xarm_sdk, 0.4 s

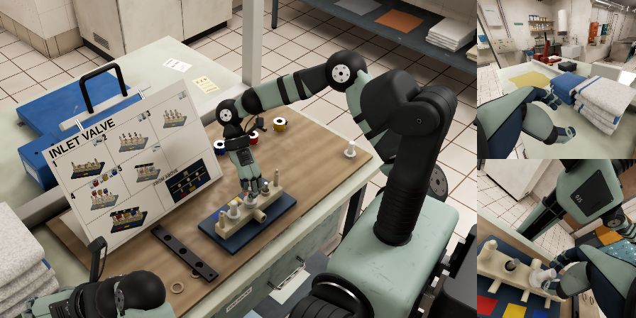R 438 -99 118, 1 1 -100, -88 47 0, 24, tips 12 21 105, 20 57 105, 5 58 105, -9 34 55. L 481 441 268, 63 -31 -71, -45 -89 0, 44, tips 13 -11 104, 19 -67 105, 5 -68 105, -8 -33 56. Camera -71 648 1060, 43 -59 -68, -81 -59 0
right.set_servo_cartesian([437.8, -99.5, 117.8, -179.9, 0.9, -118.2])
right.set_gripper_position(256)
right.move_thumb(12.3, 20.8, 104.6)
right.move_index(19.6, 57.4, 105.5)
right.move_middle(5.4, 57.9, 105.4)
right.move_ring(-8.7, 34.1, 55.0)
left.set_servo_cartesian([481.1, 440.5, 267.8, -179.9, -44.4, -26.7])
left.set_gripper_position(466)
left.move_thumb(13.0, -10.8, 104.1)
left.move_index(19.4, -67.4, 105.2)
left.move_middle(5.5, -67.7, 105.2)
left.move_ring(-8.2, -33.5, 55.6)

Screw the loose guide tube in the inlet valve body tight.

right.set_servo_cartesian([436.8, -97.1, 117.6, -180.0, 0.3, -78.9])
right.set_gripper_position(121)
right.move_thumb(12.4, 27.6, 104.6)
right.move_index(19.7, 49.5, 105.5)
right.move_middle(5.4, 51.3, 105.4)
right.move_ring(-8.7, 34.2, 54.5)
left.set_servo_cartesian([480.5, 441.1, 267.9, -179.9, -44.5, -26.7])
left.set_gripper_position(468)
left.move_thumb(13.3, -10.3, 104.1)
left.move_index(19.4, -67.3, 105.2)
left.move_middle(5.5, -67.6, 105.2)
left.move_ring(-8.2, -33.5, 55.7)
